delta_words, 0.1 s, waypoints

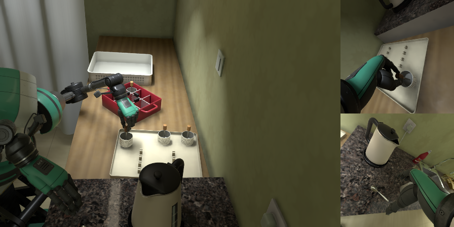R -239 650 529, -1 100 0, 96 0 -29, 96, tips 15 -12 123, 21 106 124, 4 106 125, -13 107 122, -28 104 102. L -130 854 1108, 1 100 1, -69 0 72, 4, tips 15 -33 124, 16 -61 125, 6 -44 72, -10 -40 63, -21 -39 57. Base. Camera 960, 5 56 82, 100 -8 0

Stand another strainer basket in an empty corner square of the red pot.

R right 0 tipaway 0 L left 5 up 71 away 14 tipaway 0 close 4t501487496i502511496m500500496r500500496l500500497 B500500500
